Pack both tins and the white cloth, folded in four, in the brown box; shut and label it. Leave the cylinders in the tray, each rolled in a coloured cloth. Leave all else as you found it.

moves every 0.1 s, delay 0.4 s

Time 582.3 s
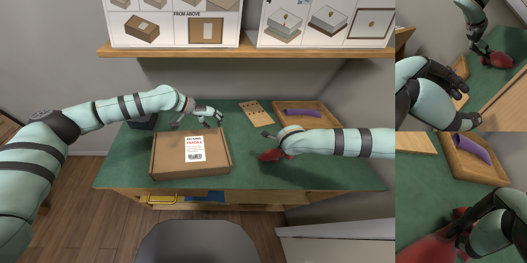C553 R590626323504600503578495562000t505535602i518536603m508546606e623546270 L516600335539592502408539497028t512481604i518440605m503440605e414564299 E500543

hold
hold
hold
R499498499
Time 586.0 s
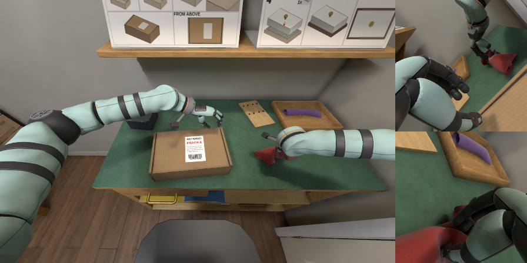C553 R590626322504600503578495562029t513519605i518560605m504560605e624546269 L516600335539592502408539497028t512481604i518440605m503440605e414564299 E500543

R498489498500487500500t500495500i500504500m500504500
R498491499500485500500t500498500i500501500m500502500
R498492499500485500500t500495500i500504500m500504500
R498492499500485500500t500498500i500502500m500501500
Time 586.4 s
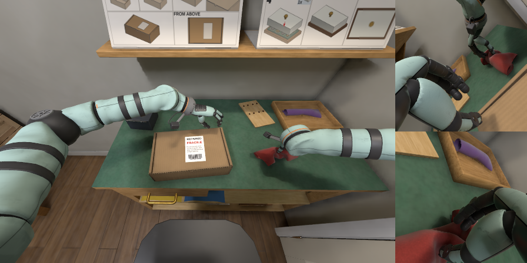C553 R590622322504600503572495570034t513516605i518563605m504563605e626543265 L516600335539592501408539497028t512481604i518440605m503440605e414564299 E500543

R497492499500485500500t500496500i500504500m500504500
R497493499500485500500t500498500i500502500m500502500
R498494499500485500500t500496500i500504500m500504500
R498494499500485500500t500498500i500502500m500502500
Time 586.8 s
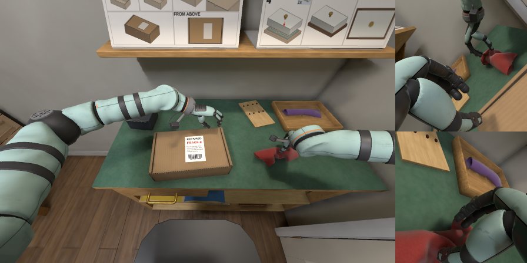C553 R589619322503600504555495584041t513512605i518566605m504567605e628540259 L516600335539592501408539497028t512481604i518440605m503440605e414564299 E500543

R498495499500485501500t500497500i500503500m500503500
R498496499500485501500i500502500
R498497499500485500500t500497500i500503500m500502500
R498497499500485500500t500497500m500502500
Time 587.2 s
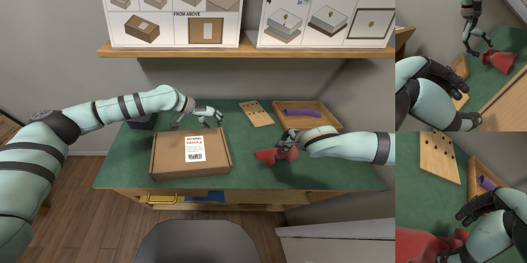C553 R589616322502600504533495594048t513509605i518570605m504570605e630538254 L516600335539592501408539497028t512481604i518440605m503440605e414564299 E500543

R498497499499486500500i500502500m500502500
R498497499499487500500m500502500
R498497499500490501500
R498497499500494501500
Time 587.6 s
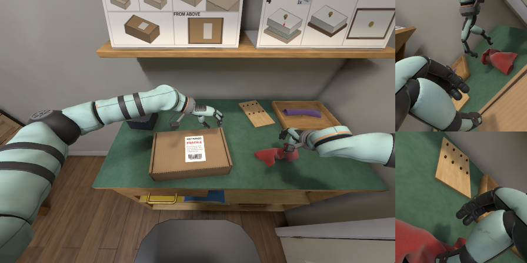C553 R588615322501600504511496599053t513507605i518572605m504572605e631536250 L516600335539592502408539497028t512481604i518440605m503440605e414564299 E500543

R499498499500497500500
hold
hold
R500501500500499500500t500499500
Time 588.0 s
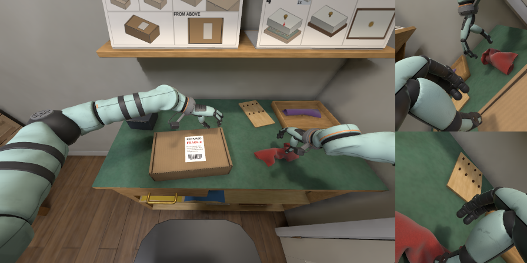C553 R587615322500600504493496600056t513505605i518574605m504574605e631535248 L516600335539592502408539497028t512481604i518440605m503440605e414564299 E500543

R501504500499498500500t500501500i500499500m500499500
R502507500499497500500t500503500i500497500
R504508500500497499500t500500499i500498500m500498500
R504509501500497499500t500502500i500498500
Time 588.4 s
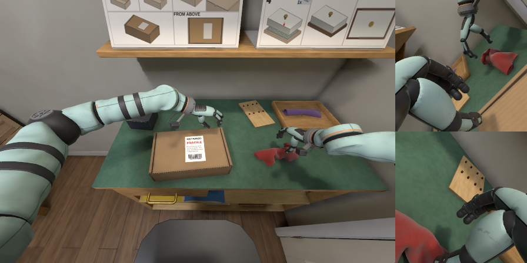C553 R587615323500600504491496600056t513505605i518574605m504574605e631535248 L516600335539592502408539497028t512481604i518440605m503440605e414564299 E500543

R503509501499496500500t500509500i500494500m500496500
R503509500499497500500t500502500i500499500m500499500
R502510500500498500500t500506500i500496500m500498500
R500510500t500498500i500502500
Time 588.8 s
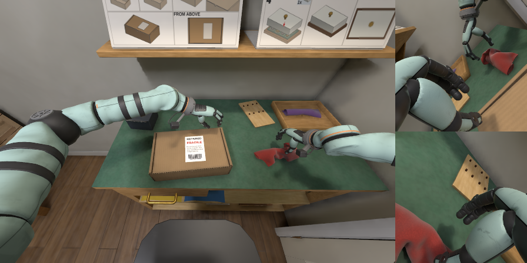C553 R589619323500600503487497599053t513506604i518572605m504573605e631536249 L516600335539592502408539497028t512481604i518440605m503440605e414564299 E500543

R500510499t500499500i500501500
R500510499i500501500m500499500
R499510500m500499500e497505510
R499509500
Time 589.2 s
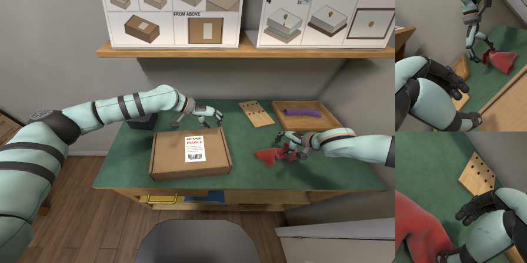C553 R590624324500600502483498598046t513511605i518568605m504571605e631539251 L516600335539592502408539497028t512481604i518440605m503440605e414564299 E500543

R499508499
R500507499
R500504499
R499501499
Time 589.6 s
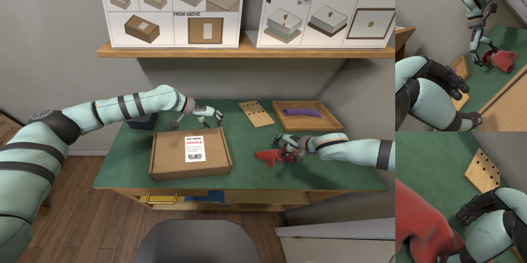C553 R590629324500600502482498598047t513510605i518569605m504570605e630541254 L516601335539592502408539497028t512481604i518440605m503440605e414564299 E500543

hold
hold
Rt500503500i500497500m500497500
Rt500508500i500492500m500492500
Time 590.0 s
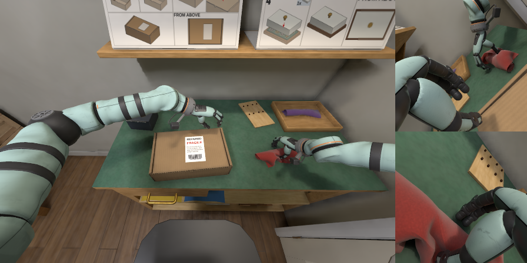C553 R591633324500600502483498598047t513509605i518569605m504569605e630543254 L516601335539592502408539497028t512481604i518440605m503440605e414564299 E500543

Rt500512500i500488500m500488500
Rt500511500i500488500m500488500
Rt500511500i500488500m500488500
Rt500511500i500494500m500494500
Rt500501499i500493499m500493499
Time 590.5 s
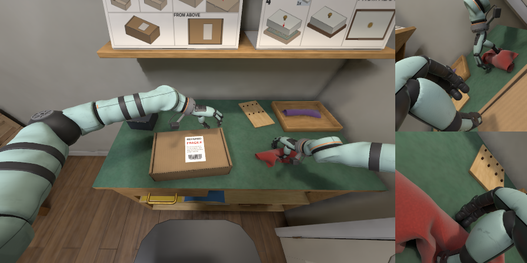C553 R591633324500600502483498598040t513512605i518565605m504565605e630543254 L516601335539592502408539497028t512481604i518440605m503440605e414564299 E500543

Rt501507498m500496498
Rt501515496i500489497m500493497
Rt502522495i499487496m500492497
Rt502523494i499486495
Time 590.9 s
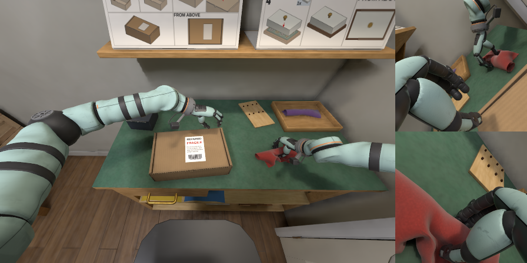C553 R591633324500600502483498598026t512518606i518556606m504557606e630543254 L516601335539592502408539497028t512481604i518440605m503440605e414564299 E500543

hold
hold
hold
hold
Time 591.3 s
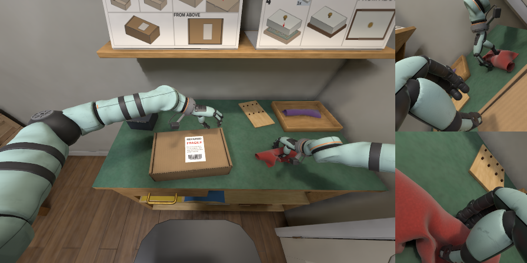C553 R591633324500600502483498598025t512517605i518554606m503555605e630543254 L516601335539592502408539497028t512481604i518440605m503440605e414564299 E500543

hold
hold
hold
hold
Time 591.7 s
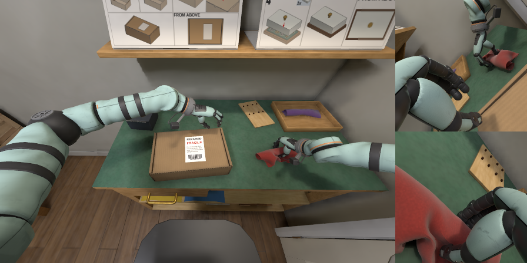C553 R591633324500600502483498598023t512518605i518553605m503554606e630543254 L516601335539592502408539497028t512481604i518440605m503440605e414564299 E500543

hold
hold
hold
hold
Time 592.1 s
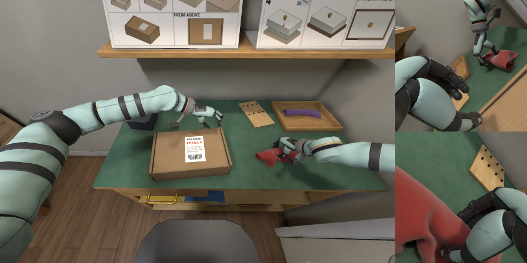C553 R591633324500600502483498598023t512518605i518553605m503554606e630543254 L516601335539592502408539497028t512481604i518440605m503440605e414564299 E500543

hold
hold
hold
hold
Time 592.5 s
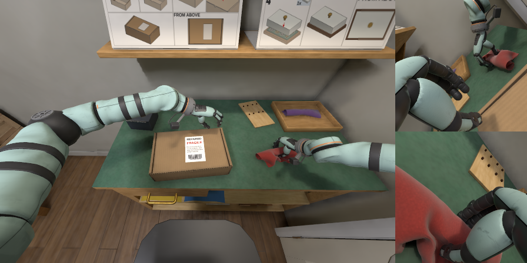C553 R591633324500600502483498598023t512518605i518553605m503554606e630543254 L516601335539592502408539497028t512481604i518440605m503440605e414564299 E500543

hold
hold
hold
hold
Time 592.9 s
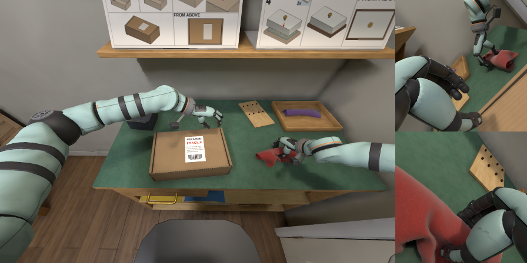C553 R591633324500600502483498598023t512518605i518553605m503554606e630543254 L516601335539592502408539497028t512481604i518440605m503440605e414564299 E500543

hold
hold
hold
hold
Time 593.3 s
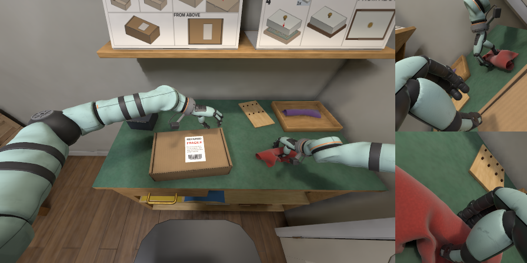C553 R591633324500600502483498598023t512518605i518553605m503554606e630543254 L516601335539592502408539497028t512481604i518440605m503440605e414564299 E500543

hold
hold
hold
hold
hold
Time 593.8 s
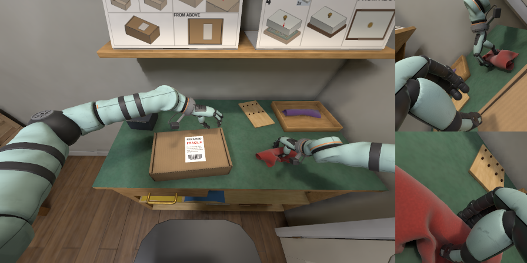C553 R591633324500600502483498598023t512518605i518553605m503554606e630543254 L516601335539592502408539497028t512481604i518440605m503440605e414564299 E500543

hold
hold
hold
hold
hold
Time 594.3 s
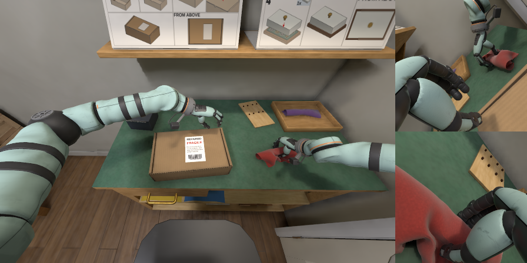C553 R591633324500600502483498598023t512518605i518553605m503554606e630543254 L516601335539592502408539497028t512481604i518440605m503440605e414564299 E500543

hold
hold
hold
hold
hold
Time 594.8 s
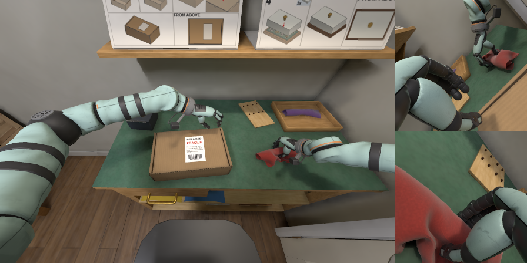C553 R591633324500600502483498598023t512518605i518553605m503554606e630543254 L516601335539592502408539497028t512481604i518440605m503440605e414564299 E500543

hold
hold
hold
hold
hold
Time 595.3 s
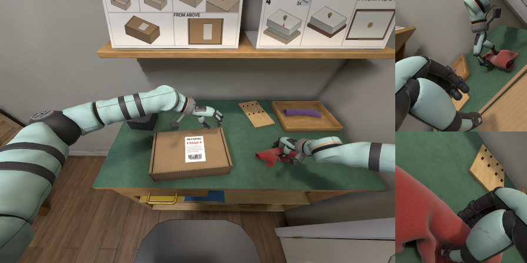C553 R591633324500600502483498598023t512518605i518553605m503554606e630543254 L516601335539592502408539497028t512481604i518440605m503440605e414564299 E500543

hold
hold
hold
hold
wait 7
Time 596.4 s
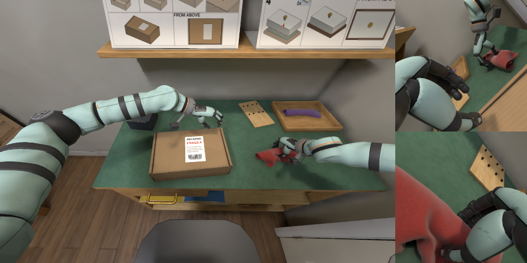C553 R591633324500600502483498598023t512518605i518553605m503554606e630543254 L516601335539592502408539497028t512481604i518440605m503440605e414564299 E500543

hold
hold
hold
hold
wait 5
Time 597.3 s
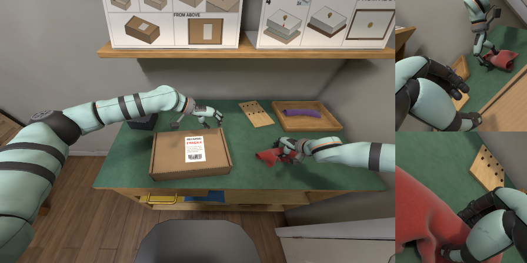C553 R591633324500600502483498598023t512518605i518553605m503554606e630543254 L516601335539592502408539497028t512481604i518440605m503440605e414564299 E500543

hold
hold
hold
hold
hold
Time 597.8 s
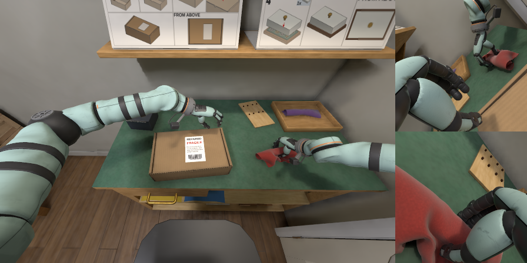C553 R591633324500600502483498598023t512518605i518553605m503554606e630543254 L516601335539592502408539497028t512481604i518440605m503440605e414564299 E500543

hold
hold
hold
hold
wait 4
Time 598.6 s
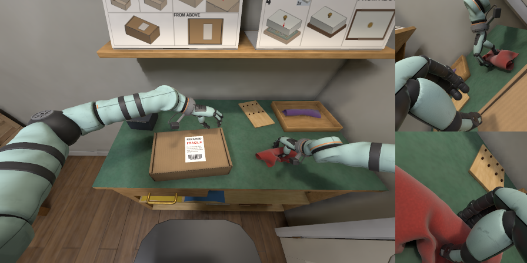C553 R591633324500600502483498598023t513518605i518553605m503554606e630543254 L516601335539592502408539497028t512481604i518440605m503440605e414564299 E500543

hold
hold
hold
hold
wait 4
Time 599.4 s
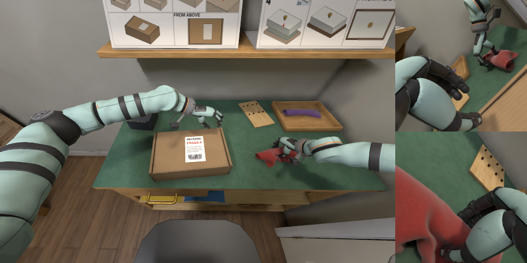C553 R591633324500600502483498598022t513518605i518553605m503554606e630543254 L516601335539592502408539497028t512481604i518440605m503440605e414564299 E500543

hold
hold
hold
hold
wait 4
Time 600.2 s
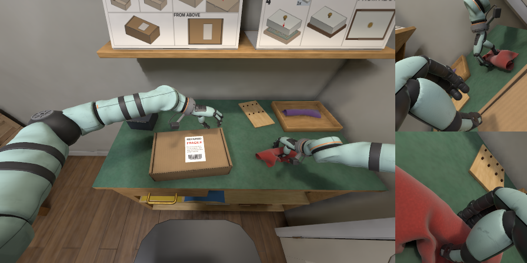C553 R591633324500600502483498598022t513518605i518553605m503554606e630543254 L516601335539592502408539497028t512481604i518440605m503440605e414564299 E500543

hold
hold
hold
hold
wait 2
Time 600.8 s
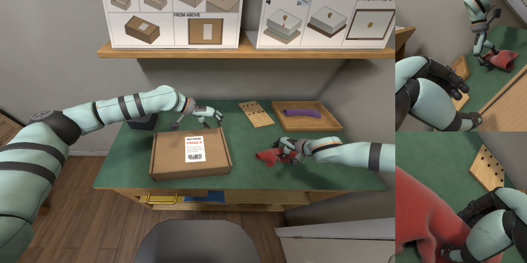C553 R591633324500600502483498598022t513518605i518553605m503554606e630543254 L516601335539592502408539497028t512481604i518440605m503440605e414564299 E500543

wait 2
R499496499
R499494500
R499491500
R499489500
R500489500500501500500
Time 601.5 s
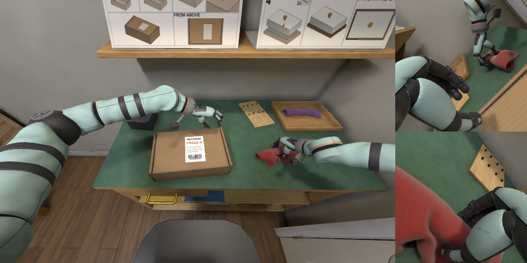C553 R591632324500600502483498598022t513519605i518553605m503554606e630543254 L516601335539592502408539497028t512481604i518440605m503440605e414564299 E500543

R501489501
R501488502501502500500
R500489502
R500490502501502500500
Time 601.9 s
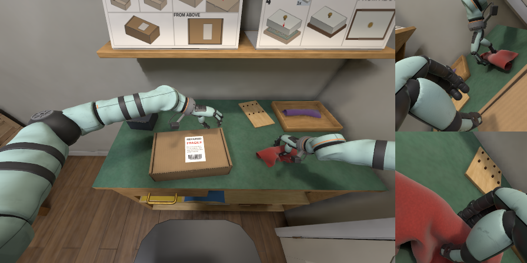C553 R591629325500600502483498599022t513519605i518553605m503554606e630541253 L516601335539592502408539497028t512481604i518440605m503440605e414564299 E500543

R501491501501502500500
R501492501
R500494501501501500500
R499496500
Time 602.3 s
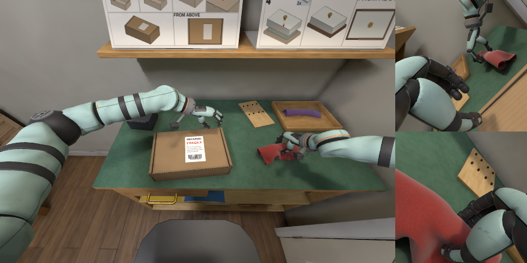C553 R591625326499600503486497599022t513519605i518553605m503554606e631539252 L516601335539592502408539497028t512481604i518440605m503440605e414564299 E500543

hold
hold
hold
hold
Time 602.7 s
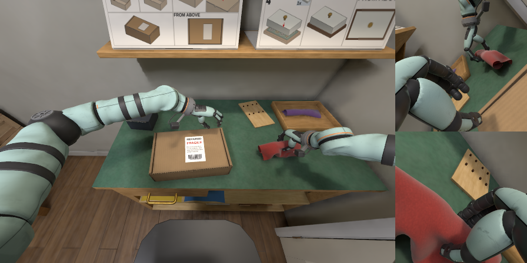C553 R592623327499600504488496599022t513519605i518553605m503554606e631538252 L516601335539592502408539497028t512481604i518440605m503440605e414564299 E500543

hold
hold
hold
hold
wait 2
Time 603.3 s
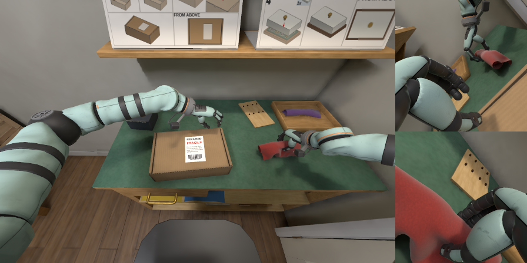C553 R592623327499600504487496599022t513519605i518553605m503554606e631538252 L516601335539592502408539497028t512481604i518440605m503440605e414564299 E500543

hold
hold
hold
hold
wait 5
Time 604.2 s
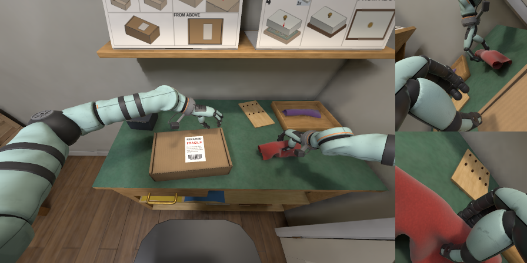C553 R592623327499600504487496599022t513519605i518553605m503554606e631538252 L516601335539592502408539497028t512481604i518440605m503440605e414564299 E500543

hold
hold
hold
hold
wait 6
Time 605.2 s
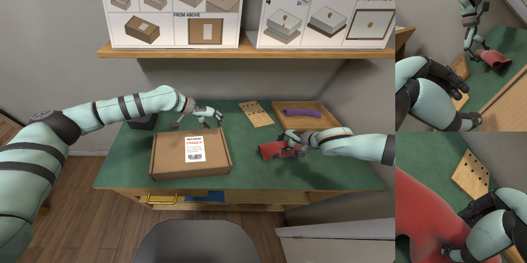C553 R592623327499600504487496599022t513519605i518553605m503554606e631538252 L516601335539592502408539497028t512481604i518440605m503440605e414564299 E500543

R499496501500501499500
R498493504
R498491506500502500500
R498489508500503500500
R498488509500503500500
R497489509500502500500
R497489509500502500500
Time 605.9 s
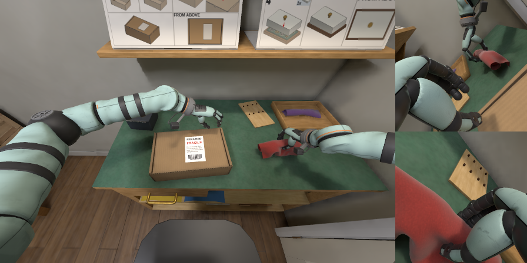C553 R592621329500600503489497599022t513519605i518553605m503554606e630538253 L516601335539592502408539497028t512481604i518440605m503440605e414564299 E500543

R498489509500503500500
R498489510501503500500
R498489510501503500500
R498490509
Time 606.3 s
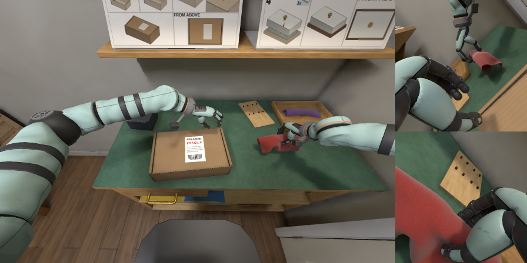C553 R591617333500600503493497600022t513519605i518553605m503554606e629537255 L516601335539592502408539497028t512481604i518440605m503440605e414564299 E500543

R498490508500502499500
R498492506500502499500
R499494504
R499496501500501500500
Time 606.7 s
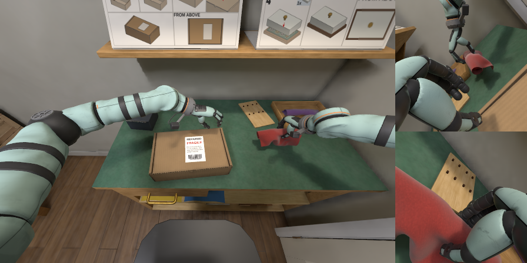C553 R590614338500600503497496600022t513519605i518553605m503554606e628537257 L516601335539592502408539497028t512481604i518440605m503440605e414564299 E500543

R499497499
hold
hold
hold
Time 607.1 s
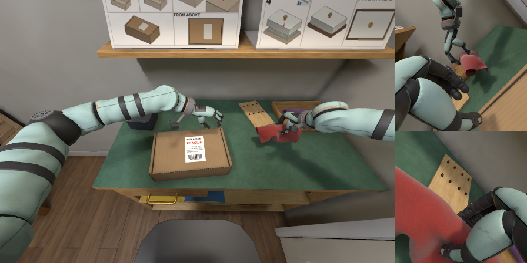C553 R590612340500600503500497600022t513519605i518553605m503554606e628537259 L516601335539592502408539497028t512481604i518440605m503440605e414564299 E500543

hold
hold
hold
hold
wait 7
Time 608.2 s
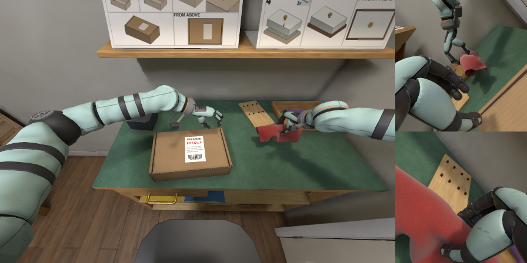C553 R590612340500600503500497600022t513519605i518553605m503554606e628537259 L516601335539592502408539497028t512481604i518440605m503440605e414564299 E500543

hold
hold
hold
hold
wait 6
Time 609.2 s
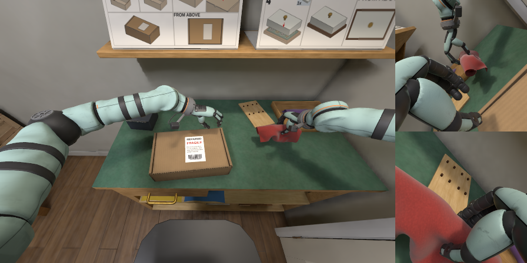C553 R590612340500600503500497600022t513519605i518553605m503554606e628537259 L516601335539592502408539497028t512481604i518440605m503440605e414564299 E500543

hold
hold
hold
hold
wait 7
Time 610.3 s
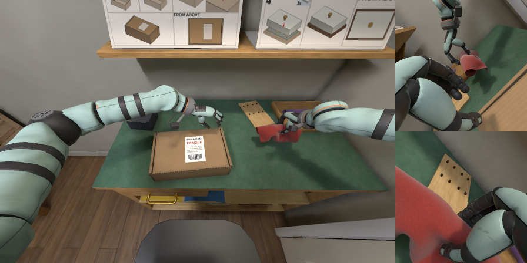C553 R590612340500600503500497600021t513519605i518553605m503554606e628537259 L516601335539592502408539497028t512481604i518440605m503440605e414564299 E500543

hold
hold
hold
hold
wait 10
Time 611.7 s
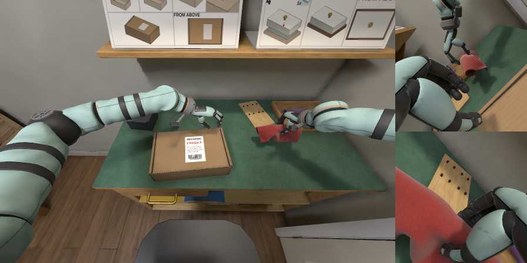C553 R590612340500600503500497600021t513519605i518553605m503554606e628537259 L516601335539592502408539497028t512481604i518440605m503440605e414564299 E500543

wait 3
R499499499503500500500
R499500498507500500500
R499501498510500500500
R499502498512500500500
R499502498513500500500
R499502497513500500500
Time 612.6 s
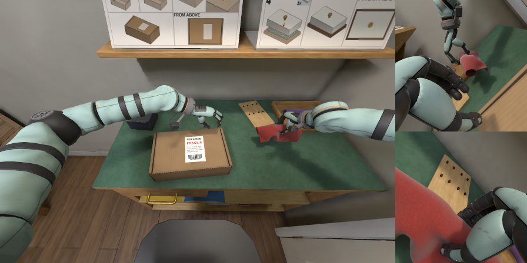C553 R590612340500600506500494600021t513520605i518553605m503554606e628537258 L516601335539592501408539497028t512481604i518440605m503440605e414564299 E500543

R499503497513500500500
R499503498513500500500
R499503498512500500500
R499503497512500500500
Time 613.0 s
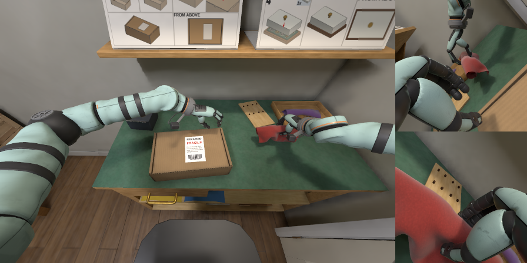C553 R590614340500597524500476597021t513520604i518553605m503554605e630541254 L516601335539592502408539497028t512481604i518440605m503440605e414564299 E500543

R499504497511500499500e500511502
R499506496508500499500
R499507495506499500500
R499507494504499500500
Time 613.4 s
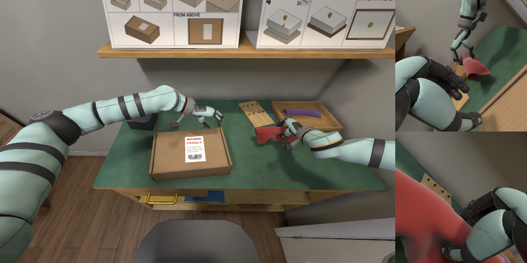C553 R590616340500591542500458591020t513520604i518553605m503553605e631546252 L516601335539592501408539497028t512481604i518440605m503440605e414564299 E500543

R499506493502500500500
R499505492
R499505491
R499504490499500500500
